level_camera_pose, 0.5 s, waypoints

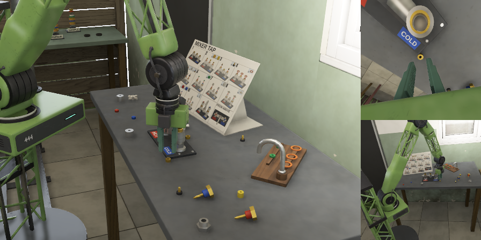R -34 582 1107, 0 100 0, 98 0 -21, 26. Base. Camera 616, 0 40 92, 100 0 0
R491646527500600500598500479026 B500500500

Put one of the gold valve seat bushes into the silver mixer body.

R491654527
